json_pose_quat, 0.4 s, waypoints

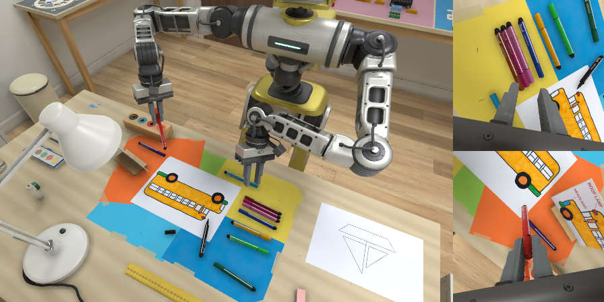R 346 -330 180, 17 6 -98, 82 -56 11, 12. L 381 25 91, 42 13 -90, 74 -62 25, 28. Base. Camera 840 168 777, -59 -29 -75, -44 90 -1
{"right": {"position": [0.346, -0.330, 0.180], "rotation": [0.015, 0.880, 0.467, 0.090], "gripper": 0.012}, "left": {"position": [0.381, 0.025, 0.091], "rotation": [0.037, 0.874, 0.432, 0.220], "gripper": 0.028}, "base": [0.000, 0.000, 0.000]}

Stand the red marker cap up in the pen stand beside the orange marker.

{"right": {"position": [0.299, -0.426, 0.183], "rotation": [0.014, 0.952, 0.306, -0.016], "gripper": 0.000}, "left": {"position": [0.346, -0.016, 0.065], "rotation": [-0.029, 0.766, 0.635, 0.091]}}
